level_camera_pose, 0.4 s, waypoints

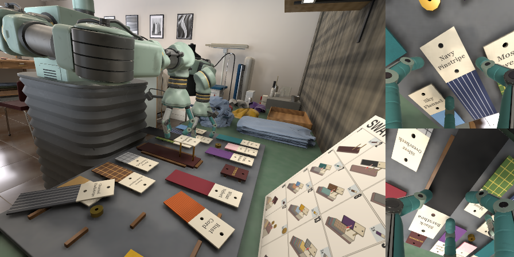R -47 225 588, -2 100 -3, 43 4 90, 59, tips 0 -40 147, 31 19 146, -31 19 146. L 52 292 751, 0 100 0, -44 0 -90, 92, tips 0 54 146, 47 -27 147, -47 -27 146. Base. Camera 330, 3 34 94, 100 -8 0
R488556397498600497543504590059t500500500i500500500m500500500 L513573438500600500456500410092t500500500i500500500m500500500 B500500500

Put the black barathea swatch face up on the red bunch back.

R489559397498600497543504590044t500505499i499497499m501497499 L513575438500600500456500410093
